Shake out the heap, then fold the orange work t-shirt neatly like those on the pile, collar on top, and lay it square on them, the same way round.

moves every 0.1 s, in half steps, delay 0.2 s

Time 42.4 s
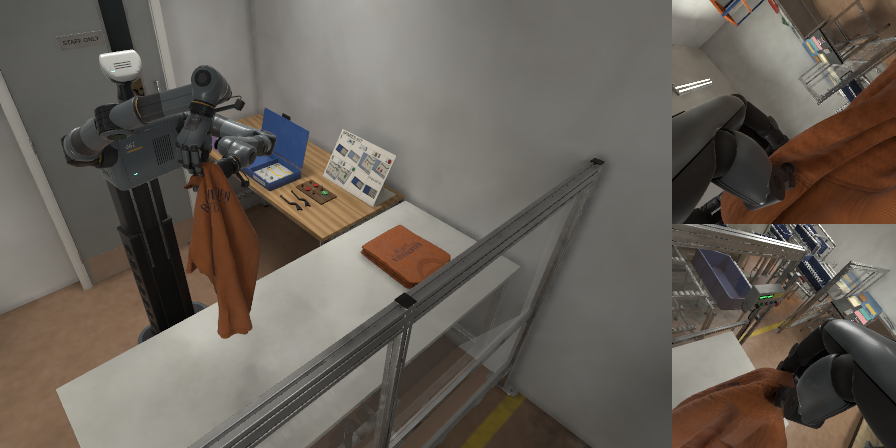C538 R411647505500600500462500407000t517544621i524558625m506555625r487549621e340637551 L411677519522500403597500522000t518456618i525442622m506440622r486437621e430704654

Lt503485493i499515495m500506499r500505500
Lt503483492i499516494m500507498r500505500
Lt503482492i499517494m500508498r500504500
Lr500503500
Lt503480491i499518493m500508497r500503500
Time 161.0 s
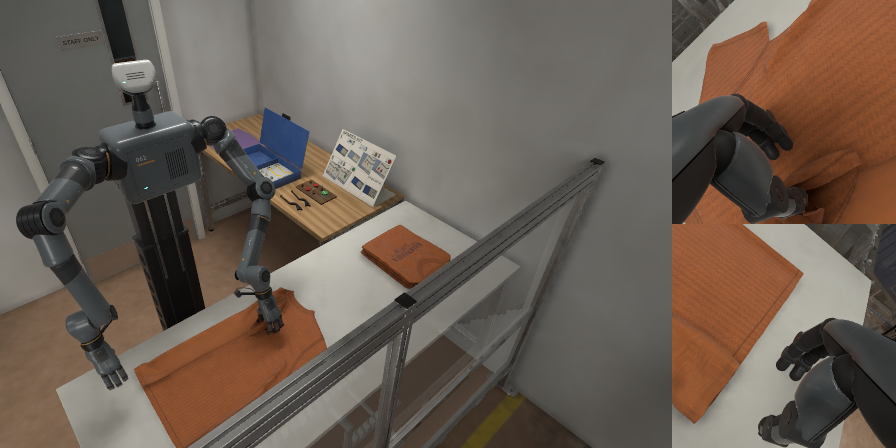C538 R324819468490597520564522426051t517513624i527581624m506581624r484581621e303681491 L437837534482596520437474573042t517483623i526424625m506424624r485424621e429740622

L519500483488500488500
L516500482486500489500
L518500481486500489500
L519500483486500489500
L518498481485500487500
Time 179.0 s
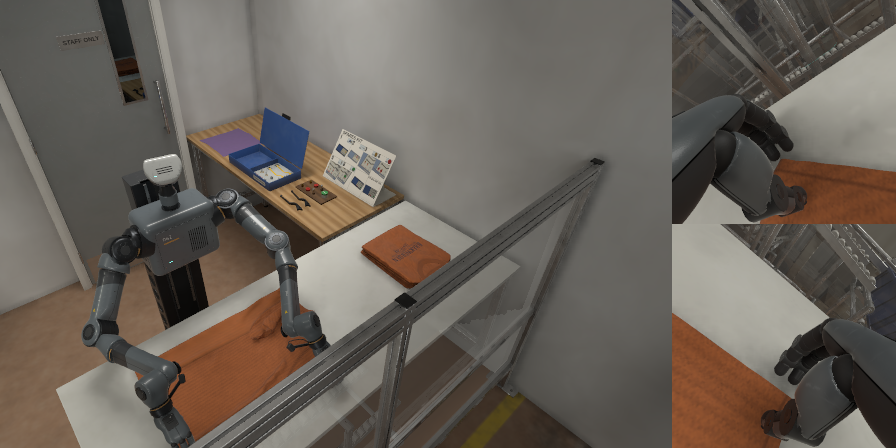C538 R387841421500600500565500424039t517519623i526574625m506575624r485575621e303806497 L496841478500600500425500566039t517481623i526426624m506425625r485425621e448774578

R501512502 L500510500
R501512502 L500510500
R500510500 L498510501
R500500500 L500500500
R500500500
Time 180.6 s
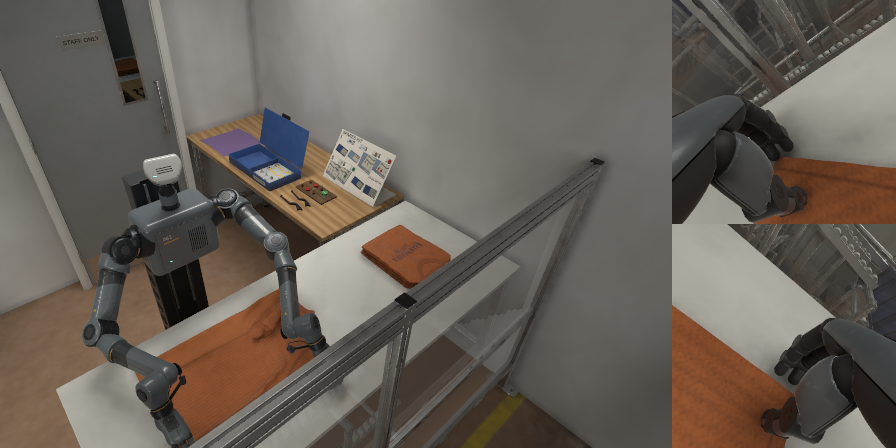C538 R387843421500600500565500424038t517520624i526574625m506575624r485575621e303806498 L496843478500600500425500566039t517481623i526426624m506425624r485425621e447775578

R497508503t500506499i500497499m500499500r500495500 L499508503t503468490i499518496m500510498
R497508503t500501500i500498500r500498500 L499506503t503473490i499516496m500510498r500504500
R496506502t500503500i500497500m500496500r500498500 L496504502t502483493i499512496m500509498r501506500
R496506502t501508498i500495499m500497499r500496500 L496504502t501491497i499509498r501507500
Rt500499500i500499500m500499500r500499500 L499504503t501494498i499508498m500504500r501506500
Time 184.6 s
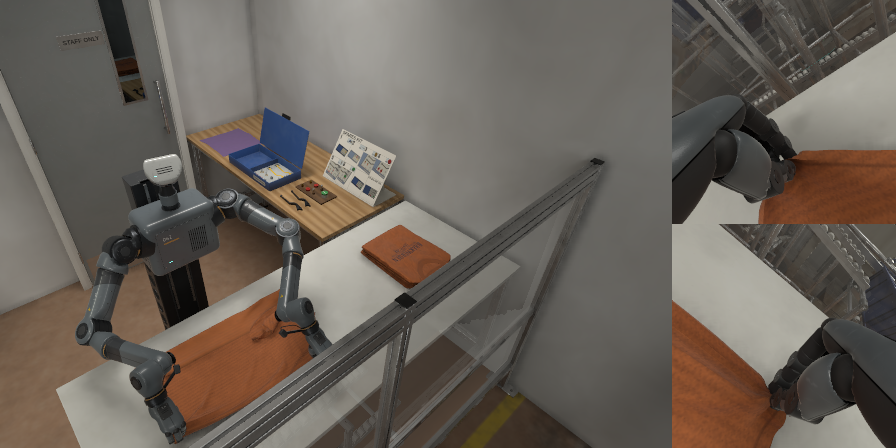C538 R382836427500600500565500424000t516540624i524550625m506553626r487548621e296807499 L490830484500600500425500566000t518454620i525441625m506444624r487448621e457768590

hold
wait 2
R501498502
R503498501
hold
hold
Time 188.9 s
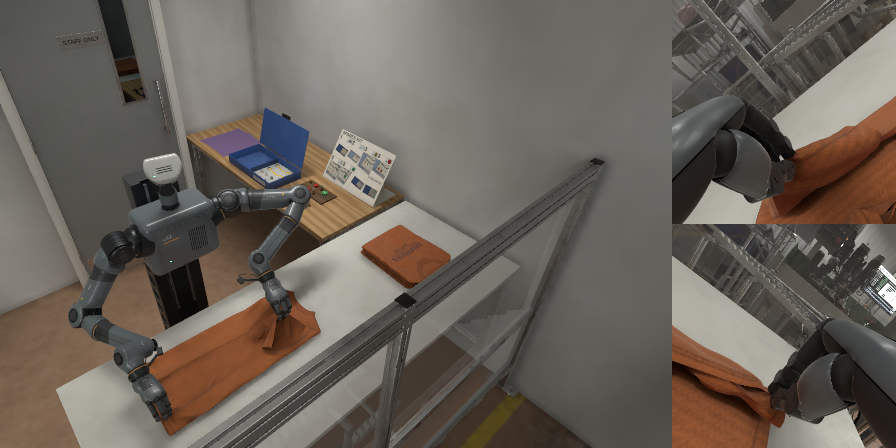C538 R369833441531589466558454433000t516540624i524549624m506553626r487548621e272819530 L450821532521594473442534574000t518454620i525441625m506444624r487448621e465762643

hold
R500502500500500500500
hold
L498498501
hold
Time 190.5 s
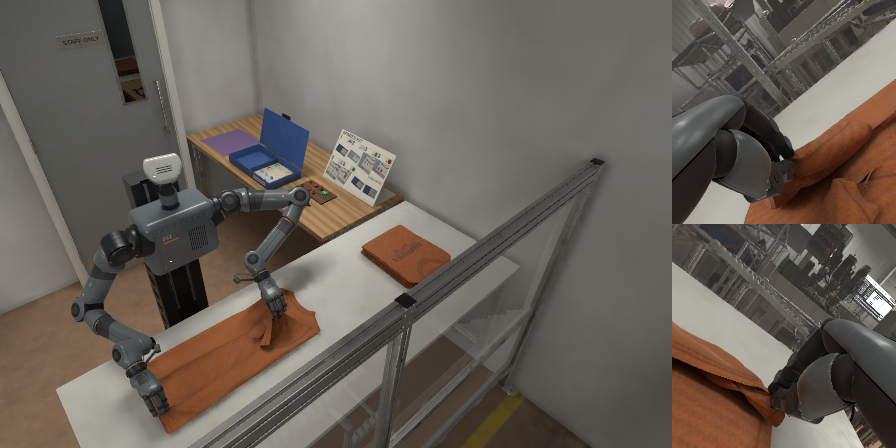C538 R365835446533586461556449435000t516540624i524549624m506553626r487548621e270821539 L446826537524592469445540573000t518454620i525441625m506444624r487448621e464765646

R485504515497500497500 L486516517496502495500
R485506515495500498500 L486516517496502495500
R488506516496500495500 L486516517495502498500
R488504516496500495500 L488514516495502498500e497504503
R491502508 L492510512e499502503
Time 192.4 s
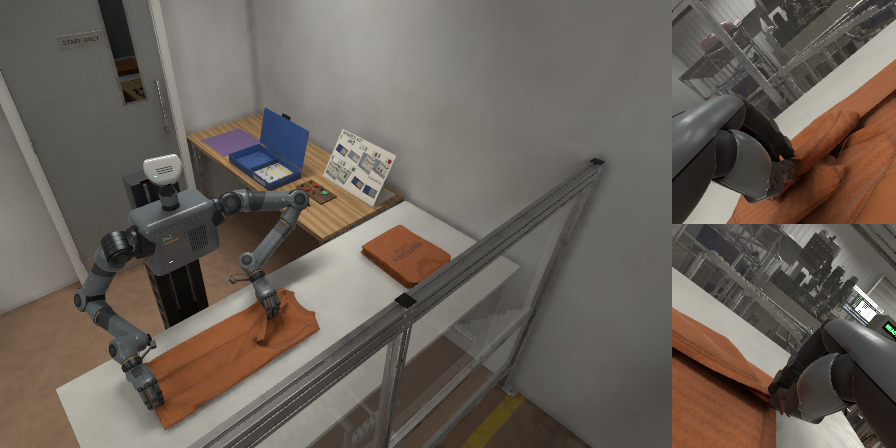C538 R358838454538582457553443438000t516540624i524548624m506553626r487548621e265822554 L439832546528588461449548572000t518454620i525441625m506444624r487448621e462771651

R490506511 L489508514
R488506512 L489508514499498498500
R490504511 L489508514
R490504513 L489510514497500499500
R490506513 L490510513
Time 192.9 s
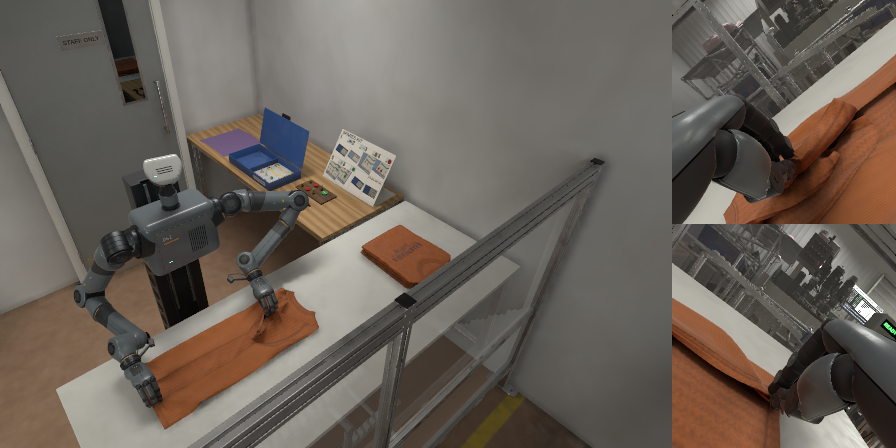C538 R355839457537582457554443438000t516540624i524548624m506553626r487548621e263820558 L436835549529587460449549571000t518454620i525441625m506444624r487448621e461774652

R490506511 L490508513
R494504507
L497502503
R500500500
hold
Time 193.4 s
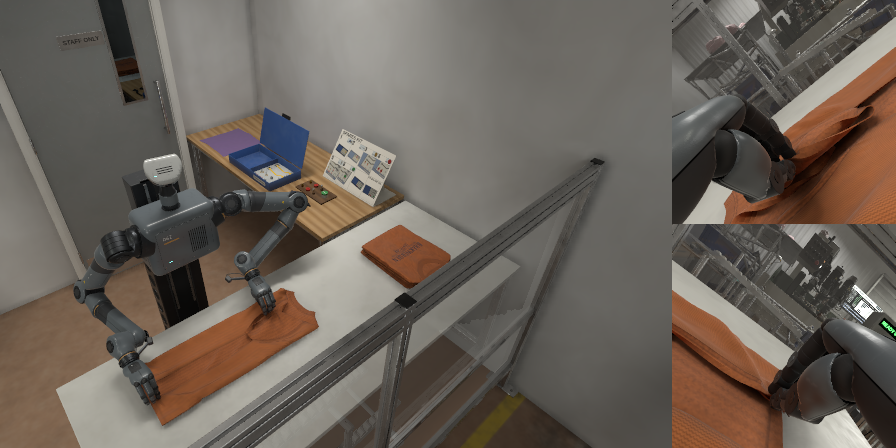C538 R353840459537582457554443438000t516540624i524548624m506553626r487548621e262819561 L434837552529587460449550570000t518454620i525441625m506444624r487448621e460775654

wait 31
R500498500
Rt505529486i499485493m500492494r500503500 Lt502484492i499517493m500505497r500497500
R500496500t502509495i500502499m500504498r499511501 L500498500t500503500i500503498m500494500r499488501
R500496500t501488500i502517501m500512500r498523502 Lt499521503i501489499m500487500r499484501
R500496500t501483500i502521500m500516500r499516500 Lt499526504i501486500m500486501r498483500
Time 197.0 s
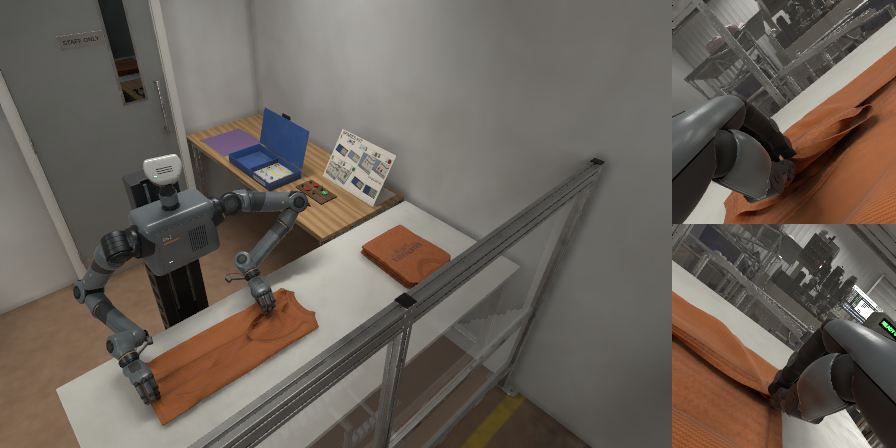C538 R353840459537582457554443438000t516540624i524549624m506553625r487549621e262819561 L434837552529587460449550570000t518454620i525441625m506444624r487447621e460775654

R500496500t502480501i502520500m500515500 L500498500t499524503i501486501m500487501r499489499
R499496498t501490500i501510499m500508499r500505498 Lt500512501r499494499
R499496498t500497500i500503500m500503500 Lt500504500i500498500m500497500
Ri500499500 Lr500499500
Lt500499500
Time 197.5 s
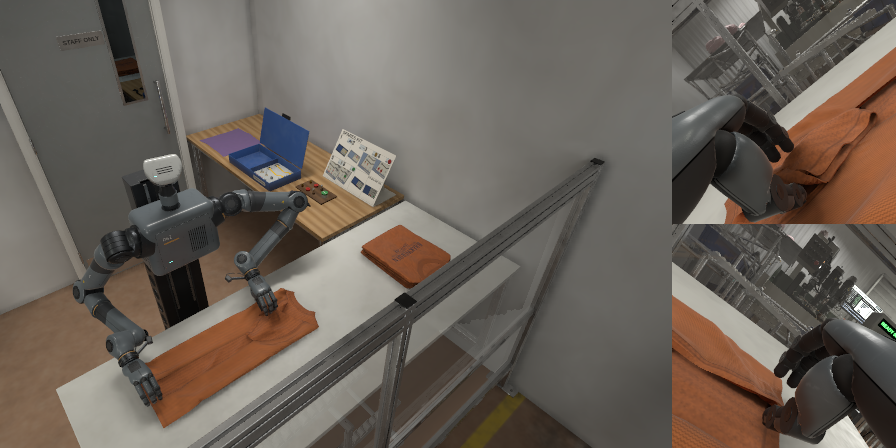C538 R353839459537582457553443438032t517522623i526572624m506571624r485569621e262819560 L434836552529587460449550570037t517480623i526426625m506427625r485427621e460774654

hold
R498500501 L499498503e500496496
R493498503 L493496510e501492497
R487494506 L487494515e496500511
R485494505 L481494513498502501500e477530536
R485494505 L483494512e456554565
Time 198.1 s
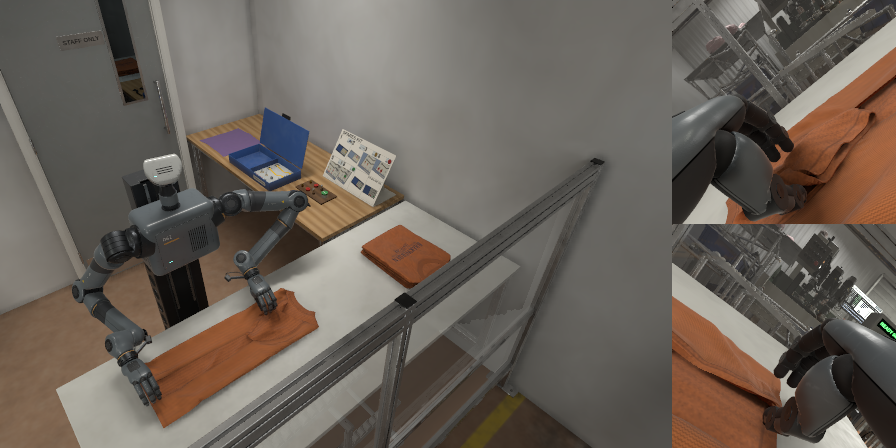C538 R351839460537582457553443438032t517522624i526571624m506571625r485571621e260818561 L433836554529587459449550570037t517480623i526426625m506427625r485427621e460774654

R486494504 L486494513e436570578
R489496505 L474494505499504503500e415588579
R489498505 L478494505e387596585
R488496503t500497500i500503500m500503500r500503500 L505494515499496498500t500503500i500498500m500497500r500497500e356588590
R487486499t500493500i501508500m500507500r499508500 L515492520t500505500i500495500m500495500r500494500e314590579
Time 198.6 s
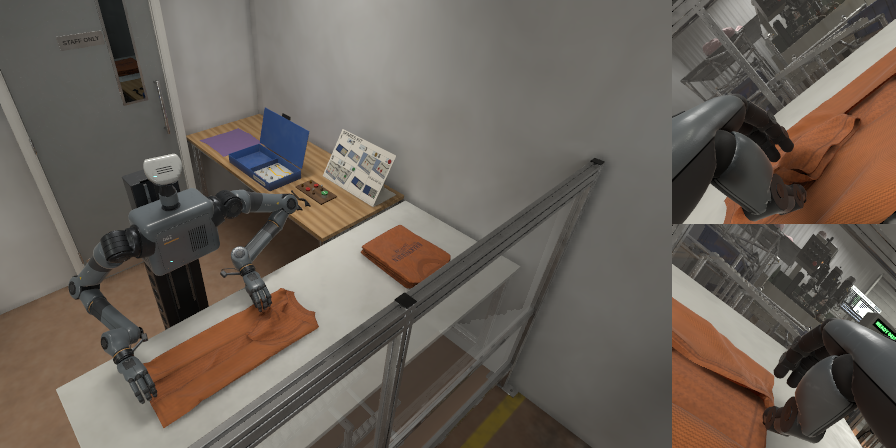C538 R348837461537582457554443438032t517522624i526571624m506571625r485571621e257815563 L427834555526587458451549572036t517480623i526426625m506427625r485427621e441794674

R486476498t500493500m500507500 L516494517500496496500e336568550
R488478497 L511498510t500503500e412530519
R494488496r500501500 Lr500499500
hold
hold
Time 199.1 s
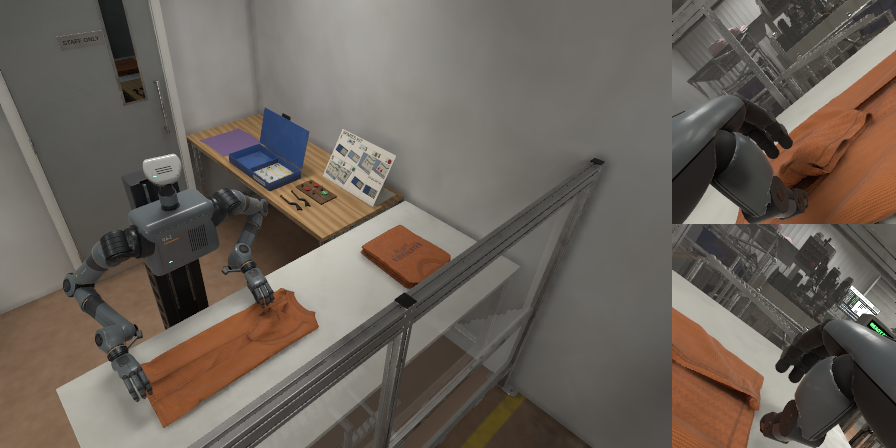C538 R345833460538582457553443438046t517515624i526579624m506578625r485579621e254812562 L430833559530586459450550570046t517484623i526422625m506422625r485421621e411807685

hold
hold
hold
hold
R499502498
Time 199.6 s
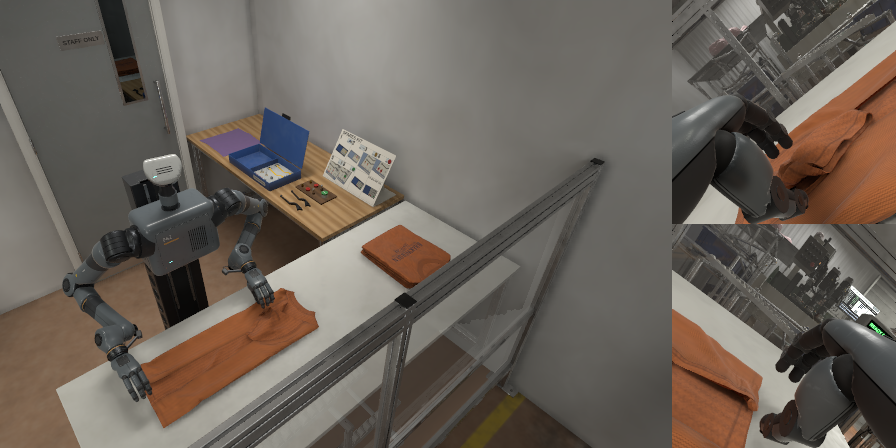C538 R345833460537582457553443438047t517515624i526579624m506578625r485579621e254812562 L430833559530586459450550570046t517484623i526422625m506422625r485421621e411807685

hold
hold
hold
R500498500 L500498500
R500488500e497488499 L500490500e499490498
R500476500e499472498 L500476500e499476498
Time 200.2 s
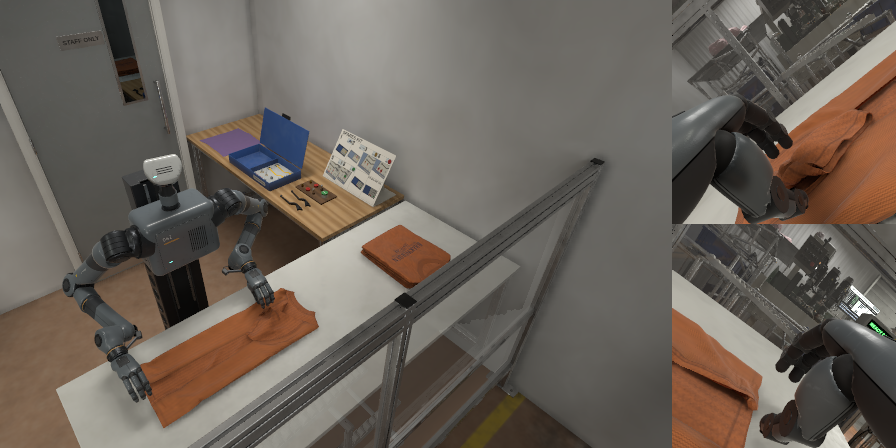C538 R345833460537582457553443438047t517515624i526579624m506578625r485579621e254812562 L430833559530586459450550570046t517484623i526422625m506422625r485421621e411807685

R500462500e500460500 L500462500e499464498
R501452502e497456499 L500452500e502458499
R501448502e497454497 L500448500e497460499
R500454500e499458498 L500454500e499460498
R499460498e500460500 L500458500e502460499
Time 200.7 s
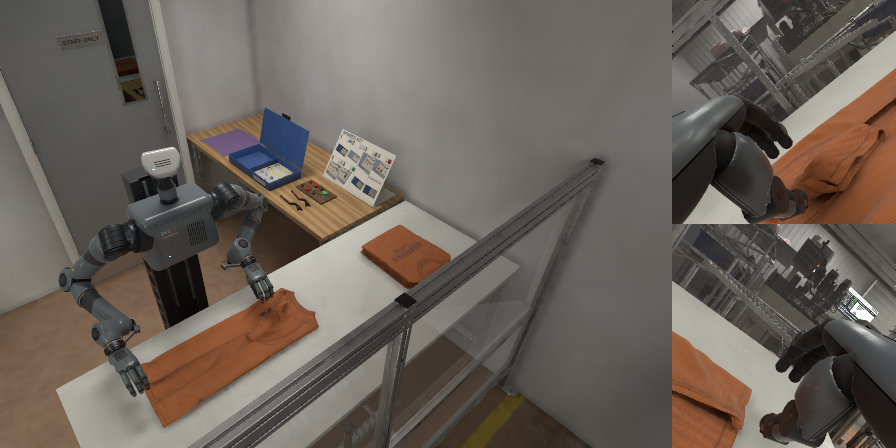C538 R345822460537582457553443438047t517515624i526579624m506578625r485578621e253802561 L430822559530586459450550570046t517484623i526422625m506422625r485421621e411798685

R500460500e500460500 L500460500e504458498
R500458500e500458500 L500458500e489464500
R500458500e500458500 L500458500e491462500
R500460500e500458500 L500460500e504456500
R500460500e501460502 L500460500e511454500
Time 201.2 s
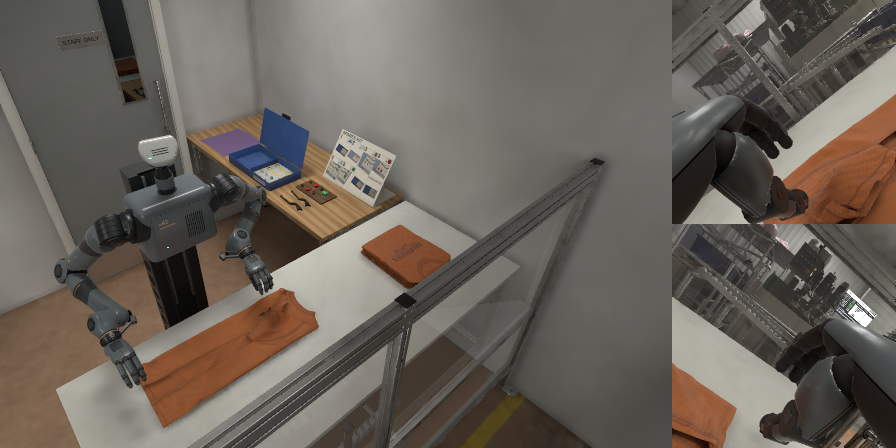C538 R345811460537582457553443438047t517515624i526579624m506578625r485578621e253791561 L430811559530586459450550570046t517484623i526422625m506422625r485421621e410787685

R500464500e501460502 L501464502e504456500
R500472500e504464505 L501472502e498460501
R500486500e503478503 L500486500e496476500
Re503494501 Le497494499
R500500500
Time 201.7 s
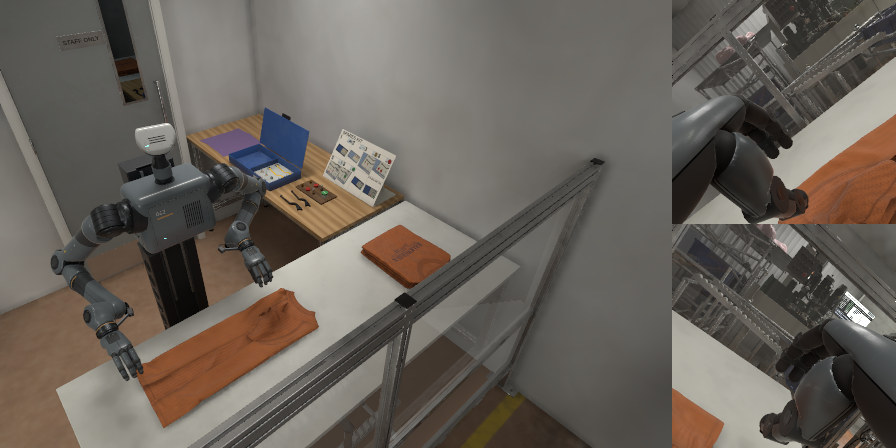C538 R345803460537582457554443438047t517515624i526579624m506579625r485578621e254782561 L430803559530586459450550570046t517484623i526422625m506422625r485421621e411777685

hold
hold
hold
B500500492
B499500475
Le488506499 B498500456
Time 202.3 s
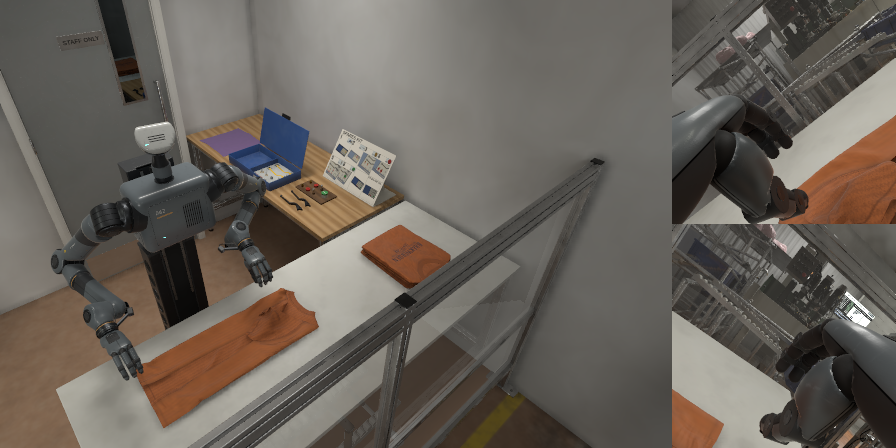C538 R345803460537582457553443438047t517515624i526579624m506578625r485578621e254782561 L430803559530586459450550570046t517484623i526422625m506422625r485421621e411777685

R496500500 L497498499 B497500446
B497500449
Le507496497 B498500461
B499500481
R506500499 L504502500e494502501
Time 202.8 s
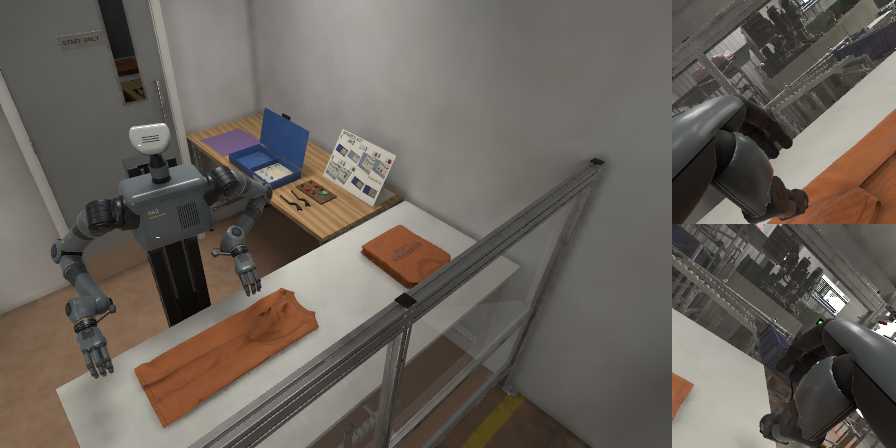C538 R318803462530582451542443430047t517515624i526579624m506578625r485578621e246782578 L419803545522586455463551578046t517484623i526422625m506422625r485421621e422777672

L503502501e504498500
Le510494498
hold
hold
hold
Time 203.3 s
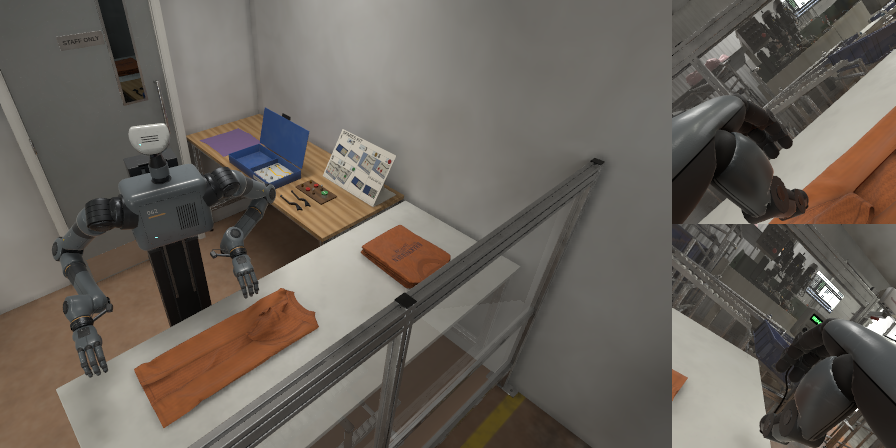C538 R318803462529582451542443430047t517515624i526579624m506578625r485578621e246782578 L419803545522586455463550578046t517485623i526422625m506422625r485421621e423777672

R503498503503488503500 L496498471507510501500e466542478
R506496504506474508500 L490492443512518501500e467570445
R506496504508468509500 L484488428512524503500e517558418
R506496504508468509500 L482488429514524502500
R509494505508470509500 L487490431514524502500
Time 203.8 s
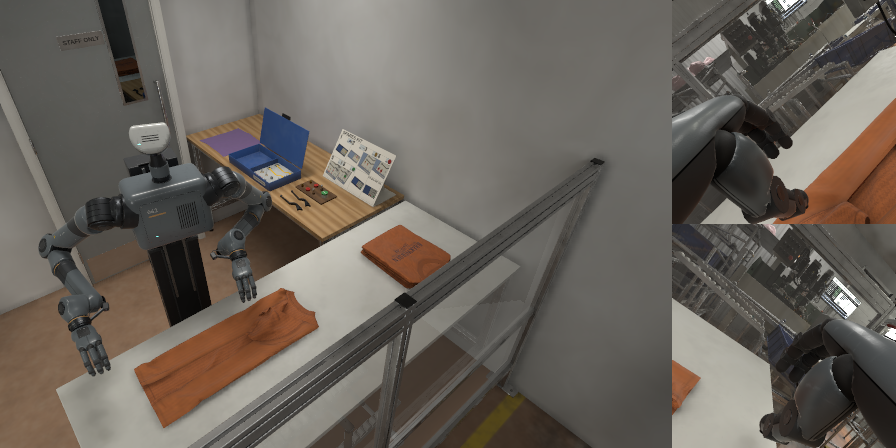C538 R319803463532585458555447435047t517515624i526579624m506578625r485578621e235769569 L417802535516589458471545585046t517485623i526422625m506422625r485421621e421787662

R511494506508470509500 L489490435515524504500
R509494505508468509500 L488488433515524504500
R506494504508468508500 L485490432514522502500
R505496502508470508500 L485490430512522503500
R508494503507470510500 L485490432513524505500
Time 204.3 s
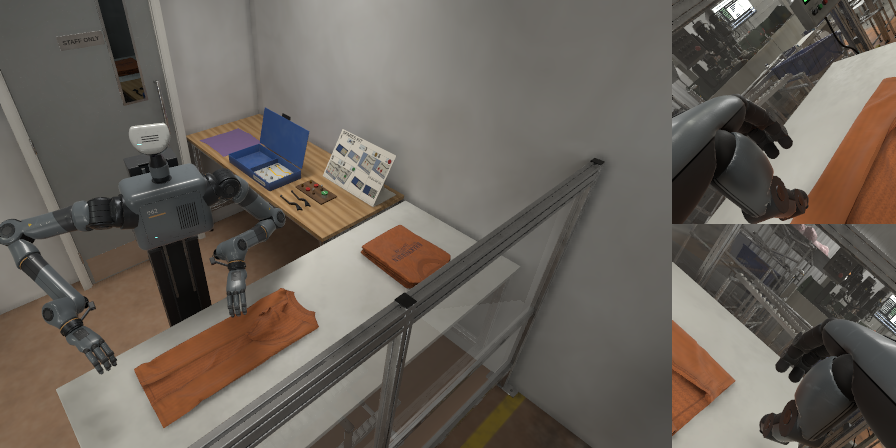C538 R321801465535590474575457450047t517515624i526579624m506579625r485578621e228736547 L413800517506595469490532594046t517485623i526422625m506422625r485421621e438789635

R511492506507470510500e544406431 L486488434513524505500
R517494508508468508500e536448447 L484492433512522503500
R512502512506470508500e525478463 L468500433512520501500
R507508516501472508500e519488474 L452506431510516498500
R506510519501474506500e518490477 L444510433507516497500
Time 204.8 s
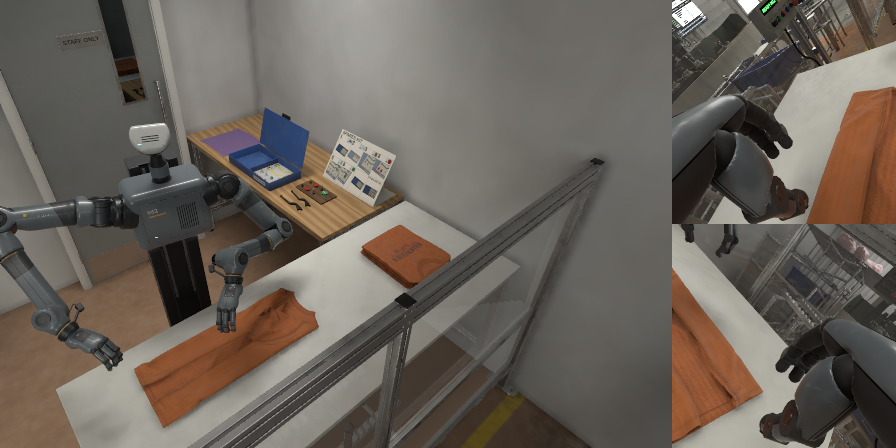C538 R324800467532594489590466472047t517515624i526579624m506579625r485578621e236715531 L408798499498598481509520598046t517485623i526422625m506422625r485421621e445785610

R510510518501474506500e519488474 L445512435507516497500
R512508517501474506500 L445512435508516499500
R513508519500474504500 L447512434506514499500
R511510519501474506500 L444512433505514498500
R510510518499474507500e540470467 L444512433507516497500
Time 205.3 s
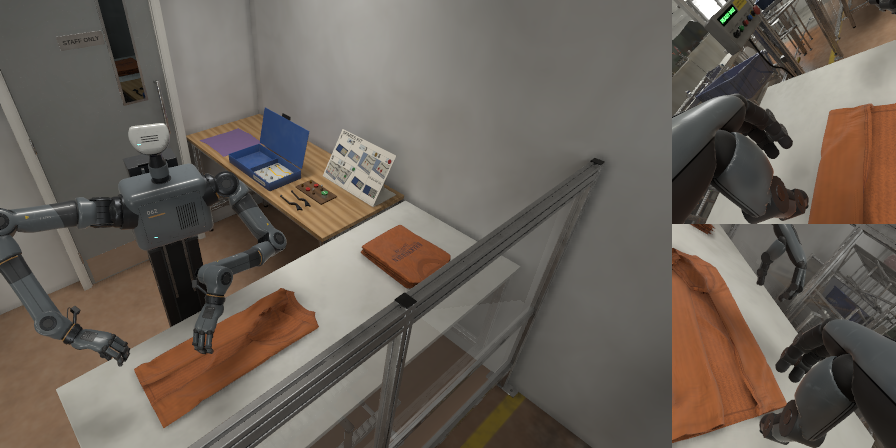C538 R327803473528596497596472494047t517515624i526579624m506579625r485578621e242712524 L393801481498599489524511596046t517485623i526422625m506422625r485421621e439781587

R510510518499474507500e546464466 L444512433507516497500
R510508518501474506500e549468468 L444512433506516499500
R511510519501474506500e550472469 L444514433506516499500e457452427
R511510519501474506500e553474470 L445514435505514498500e457440427
R511510519499474507500e551480473 L446512432505514498500
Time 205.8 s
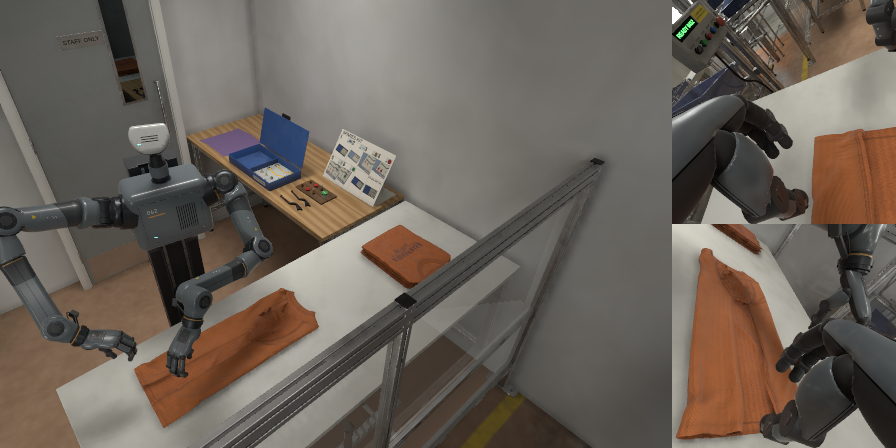C538 R329806478522598503596478518047t517515624i526579624m506579625r485578621e254704516 L378805463500600497538503592046t517485623i526422625m506422625r485421621e427771566

R511510519499476507500e545486478 L447512434508514499500
R509508516500478504500 L453510442506514499500
R508506514500480504500 L459508450504512498500e417438451
R507506512500484504500 L464508457504510498500e409430461
R504502509501490502500 L480502474e436456478
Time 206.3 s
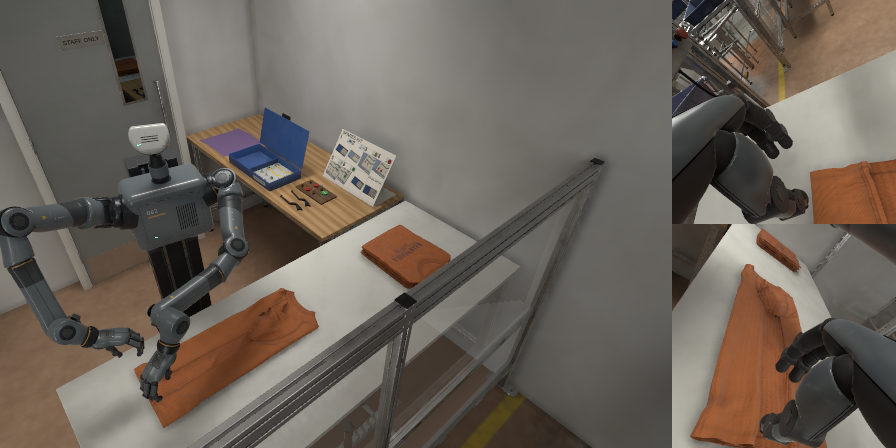C538 R332808482515599506591483539047t517515624i526579624m506579625r485578621e265700510 L365808447502600504550495586046t517485623i526422625m506422625r485421621e407755550

R502500504 L494500492e478488494
hold
hold
hold
hold
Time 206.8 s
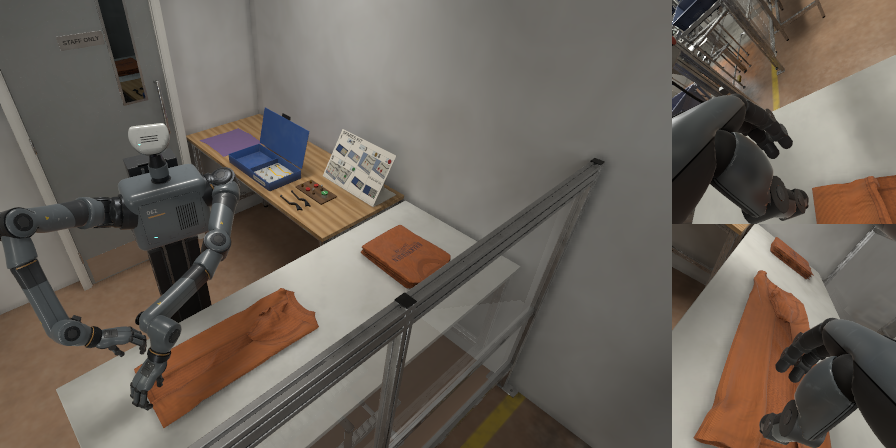C538 R332809483514599507589484543047t517515624i526579624m506579625r485578621e267700509 L362809444503600505552494585046t517485623i526422625m506422625r485421621e399749547

R497504499 L499504498
R500516500e500516500 L500516500e500516500
R501534502e500534500 L500534500e503534501
R501548502e500546500 L502548499e500546500
R501554497e501550497 L499554498e496548500
